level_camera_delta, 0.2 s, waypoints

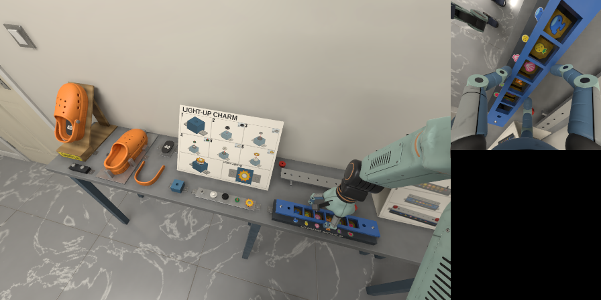R 363 670 269, 0 100 -1, 25 1 97, 77, tips 0 -36 150, 43 29 146, -43 30 147. Base. Camera 730, 0 76 65, 100 0 0

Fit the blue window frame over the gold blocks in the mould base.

R500504500500500500485t500512497i499493500m500493500 B500500500
